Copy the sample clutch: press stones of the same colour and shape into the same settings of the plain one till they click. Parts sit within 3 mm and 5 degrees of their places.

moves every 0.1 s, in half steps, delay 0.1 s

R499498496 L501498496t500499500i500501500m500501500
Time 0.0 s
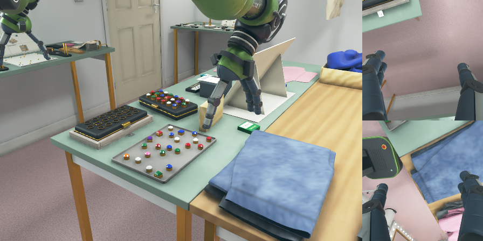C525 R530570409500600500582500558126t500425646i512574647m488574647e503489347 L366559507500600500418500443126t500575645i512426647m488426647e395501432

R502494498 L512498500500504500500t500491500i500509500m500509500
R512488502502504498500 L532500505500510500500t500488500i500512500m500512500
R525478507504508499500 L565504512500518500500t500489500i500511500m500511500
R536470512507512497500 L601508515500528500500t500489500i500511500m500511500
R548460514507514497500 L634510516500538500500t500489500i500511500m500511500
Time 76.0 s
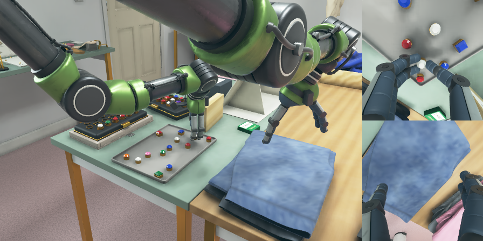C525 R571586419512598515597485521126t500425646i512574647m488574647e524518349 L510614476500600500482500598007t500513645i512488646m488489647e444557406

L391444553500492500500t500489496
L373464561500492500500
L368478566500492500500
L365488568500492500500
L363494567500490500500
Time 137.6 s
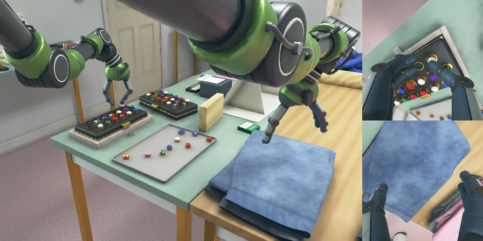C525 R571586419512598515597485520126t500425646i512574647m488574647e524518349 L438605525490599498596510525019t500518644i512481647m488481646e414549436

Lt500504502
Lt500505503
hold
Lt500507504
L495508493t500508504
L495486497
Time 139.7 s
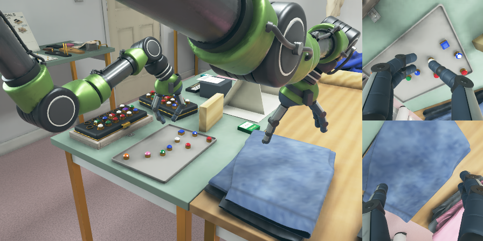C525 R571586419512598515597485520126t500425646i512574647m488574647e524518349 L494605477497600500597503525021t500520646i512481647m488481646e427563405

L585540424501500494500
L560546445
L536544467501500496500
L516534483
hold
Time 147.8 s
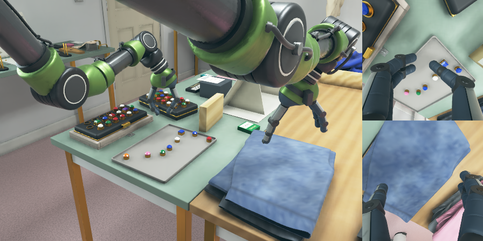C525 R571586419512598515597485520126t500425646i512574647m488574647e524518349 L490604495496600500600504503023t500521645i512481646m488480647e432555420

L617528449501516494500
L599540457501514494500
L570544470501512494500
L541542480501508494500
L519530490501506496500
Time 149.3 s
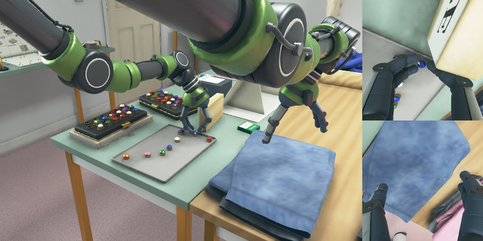C525 R571586419512598515597485521126t500425646i512574647m488574647e524518349 L513618489500600500596500474014t500516644i512485646m488485646e443547425

L483498494t500498500i500502500m500502500
L484498497t500502501i500499501m500499501
L488498498t500501501
L495496497t500504501i500496500m500495500
L498486498t500504500
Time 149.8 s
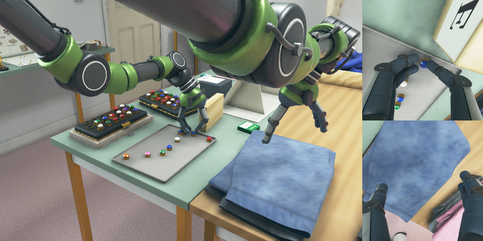C525 R571586419512598515597485520126t500425646i512574647m488574647e524518349 L510618488500600500596500474014t500516645i512485647m488486647e441548424

L503476496500498500500t500504500
L506474491500490500500t500502500
L507478485500482500500
L503488486500484500500
hold
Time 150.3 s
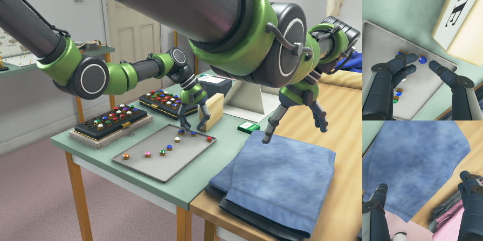C525 R571586419512598515597485521126t500425646i512574647m488574647e524518349 L511615487500600500598500480021t500520645i512482646m488481646e441550423

hold
hold
L501504494500490500500i500499500m500499500
L502510492500482500500
L502520490500482500500
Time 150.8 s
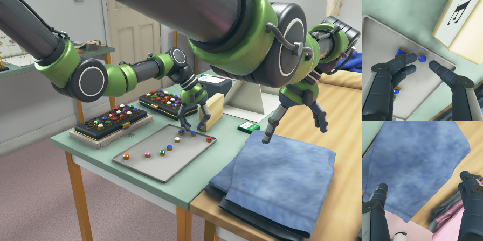C525 R571586419512598515597485521126t500425646i512574647m488574647e524518349 L511615487500600500599500486022t500520645i512481646m488481646e440551421

L501524494t500496500i500504500m500504500
L499524496t500495500
L498520498t500495500i500505500m500505500
Lt500495500i500505500m500505500
Lt500495500i500505500m500505500
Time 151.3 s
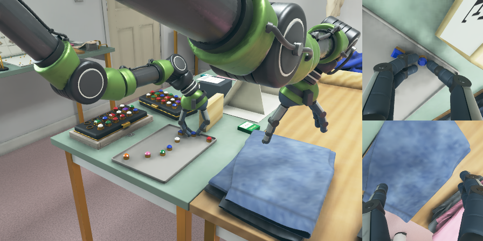C525 R571586419512598515597485521126t500425646i512574647m488574647e524518349 L511620486500600500600500491012t500515646i512485647m488486646e440552420

Lt500500499i500499500m500505500
Lt500501500i500499500m500505500
Lm500505500
L498496498m500505500
L498480498t500499500i500501500m500501500
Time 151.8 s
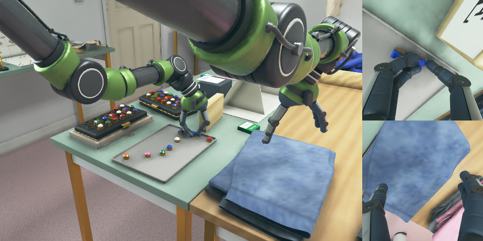C525 R571586419512598515597485521126t500425646i512574647m488574647e524518349 L511620486500600500600500491010t500516646i512485647m488492647e440552420

L496460497t500494497i500505498m500503498
L481436502502496500500t500492497i500507498m500504498
L459424510500492500500t500494498i500505498m500503498
L428426522500486500500t500494498i500506498m500503499
L402440531500484500500t500494497i500508497m500503498
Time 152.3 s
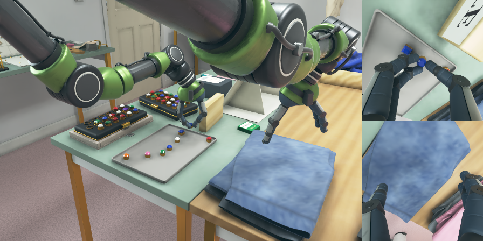C525 R571586419512598515597485521126t500425646i512574647m488574647e524518349 L508610487500600500600500493006t500513645i512485647m488494646e438553419

L382460537500482500500t500492497i500509497m500504498
L373474539500480500500t500491497i500510496m500505498
L369486540500480500500t500491496i500511495
L369492540500480502500t500490496i500512495
L369496540500482502500m500504498
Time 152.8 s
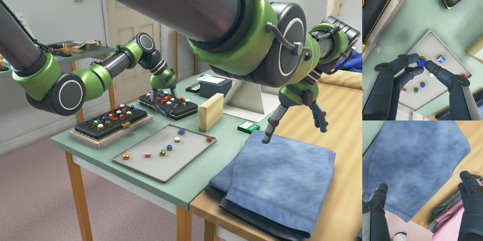C525 R571586419512598515597485521126t500425646i512574647m488574647e524518349 L480603496501600501600499508004t500512644i512486646m488496645e425559417

L369498540500480502500
L369498540500480500500
L369498540500480500500
L369498540500482500500
L371498538502482500500
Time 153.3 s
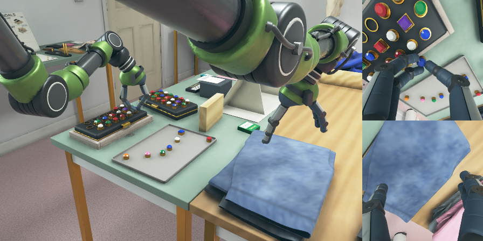C525 R571586419512598515597485521126t500425646i512574647m488574647e524518349 L453603505501600500598499522004t500512644i512486646m488496644e415560418

L384500535502482502500
L402504531500482502500
L430510520500486502500
L455516511500490500500i500513495m500503499
L479512504
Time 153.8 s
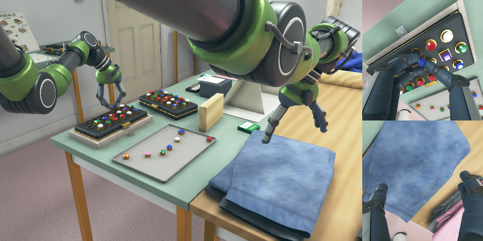C525 R571586419512598515597485521126t500425646i512574647m488574647e524518349 L435605511501600500595499533004t500512644i512486646m488496644e409559420

L492506500
hold
hold
hold
L496508497
L497516495m500502500
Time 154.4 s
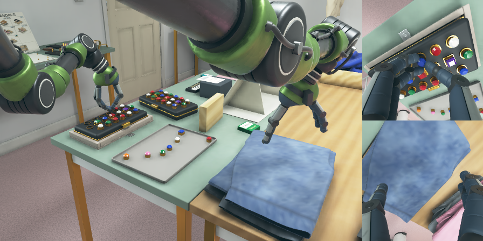C525 R571586419512598515597485520126t500425646i512574647m488574647e524518349 L433606512501600500594499534003t500512644i512486646m488496645e409559420

L497520495
L499514496t500493497i500510496
L498506498t500498499i500504499m500501499
Lt500501500i500499500m500499499
Lt500502500i500498500m500497500
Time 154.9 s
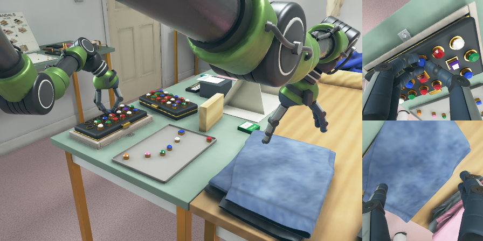C525 R571586419512598515597485521126t500425646i512574647m488574647e524518349 L433609512501600500594499534005t500513645i512485647m488496645e408560419

L500494498t500503500i500497500m500496500
L498472498t500504500i500496500m500495501
L496450497500500502500t500505500i500495500m500487501
L479452494498500512500t500503501i500498500m500487502
L466472489494500521500i500501500m500491501
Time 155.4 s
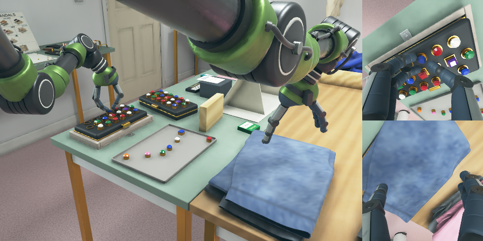C525 R571586419512598515597485521126t500425646i512574647m488574647e524518349 L432605512500600500594500534017t500518645i512480647m488488645e408560420

L468500489492500521500t500501501
L481516494
L493530494
L497534493
L498528491
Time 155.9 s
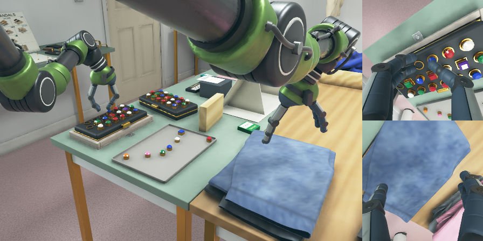C525 R571586419512598515597485520126t500425646i512574647m488574647e524518349 L428606511490599497594510534018t500517644i512482647m488481646e409559421

Lt500503501
Lt500504502
L496522491498500502500t500505502
Lt500506503
hold
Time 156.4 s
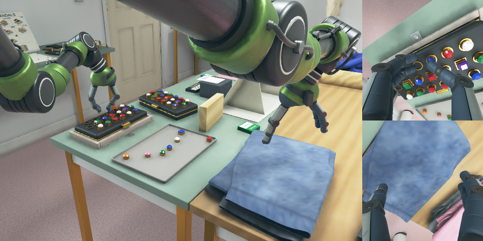C525 R571586418512598515597485520126t500425646i512574647m488574647e525517349 L428606511491600498594509534017t500516643i512482647m488481646e409559420

Lt500507504
L495508493t500508504
L496486497
L511476486t500508504
L538478465t500507503
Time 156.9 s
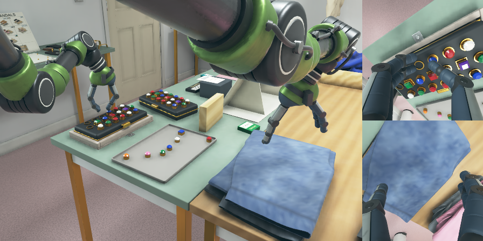C525 R571586419512598515597485521126t500425646i512574647m488574647e524517349 L428605510491600497594510534023t500522647i512482647m488481646e409559420

L566484436500502500500t500501500
L590492411501504496500t500496498
L603496397
L610500392501504494500
L610502392501504494500t500498499
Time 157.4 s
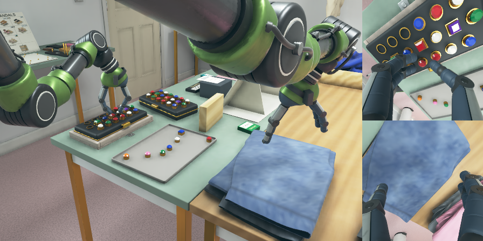C525 R571585419512598515597485520126t500425646i512574647m488574647e524518349 L443603496492600497594509532022t500521646i512482647m488481646e412563411

L610502392502506492500
L610502392
L611502390501504494500
L611508390501504494500
L610514392502506492500
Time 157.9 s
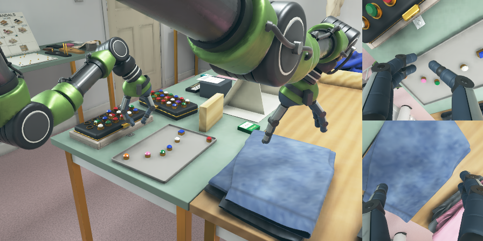C525 R571586419512598515597485521126t500425646i512574647m488574647e524518349 L469604472496600499596504529021t500520645i512482647m488481646e414568393

L600528402502506492500
L585540418
L560548439501504494500
L536546463
L516534481
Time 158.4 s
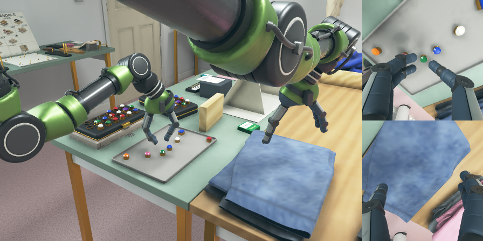C525 R571586419512598515597485521126t500425646i512574647m488574647e524518349 L486612456499600500597501526021t500520645i512482647m488481646e413569386

L506520493
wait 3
L498498498
hold
hold
L498514498
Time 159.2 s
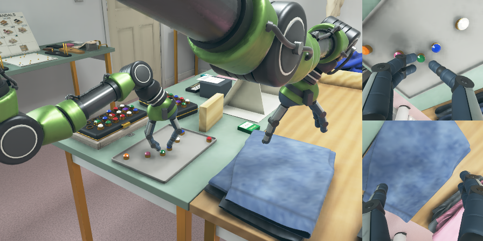C525 R571586419512598515597485520126t500425646i512574647m488574647e524518349 L486615455500600500597500526021t500520645i512482647m488481646e413570386

L496530497t500496500i500504500m500503500
L496534497t500495500i500505500m500504500
L498526498i500505500
Lt500495500i500505500m500504500
Lt500495500i500505500m500504500
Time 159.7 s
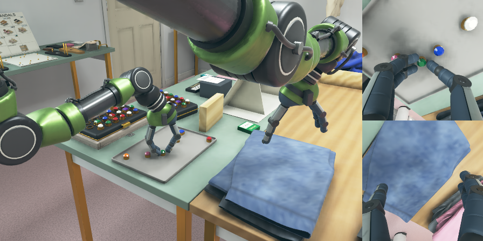C525 R571586419512598515597485520126t500425646i512574647m488574647e524518349 L486619455500600500597500526013t500515645i512486647m488485646e413570385

Lt500501500i500501500m500504500
L498496498t500501500m500505501
L498480498t500494498i500505498m500502499
L496460501t500489496i500508497m500504498
L483434513t500488496m500504497
